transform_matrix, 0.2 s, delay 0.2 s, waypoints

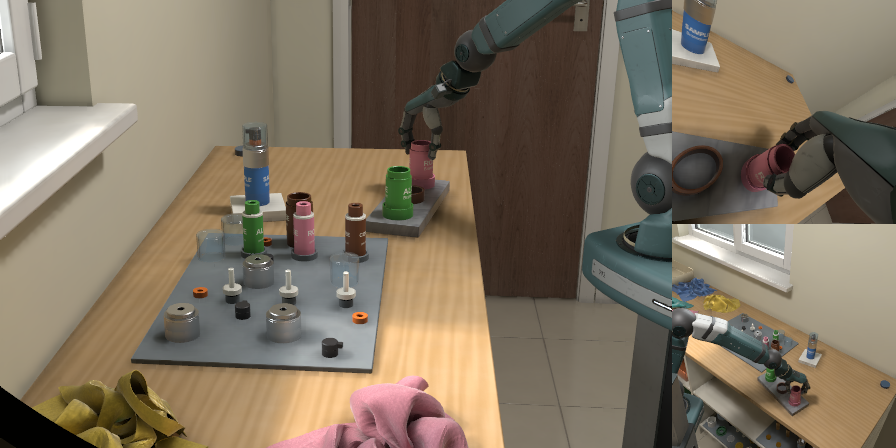R 194 -503 897, 0 0 -100, 23 -97 0, 38, tips 15 20 124, 24 73 125, 6 72 125. Base. Camera 1145 991 1411, -42 -83 -35, -89 46 -1
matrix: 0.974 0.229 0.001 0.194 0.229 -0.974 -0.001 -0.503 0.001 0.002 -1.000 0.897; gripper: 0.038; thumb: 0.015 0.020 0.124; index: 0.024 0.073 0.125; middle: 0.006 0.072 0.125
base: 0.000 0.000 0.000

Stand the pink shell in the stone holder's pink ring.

matrix: 0.973 0.229 -0.004 0.195 0.229 -0.973 -0.003 -0.502 -0.004 0.002 -1.000 0.896; gripper: 0.050; thumb: 0.015 0.013 0.124; index: 0.024 0.080 0.125; middle: 0.006 0.079 0.125
base: 0.001 0.000 -0.001
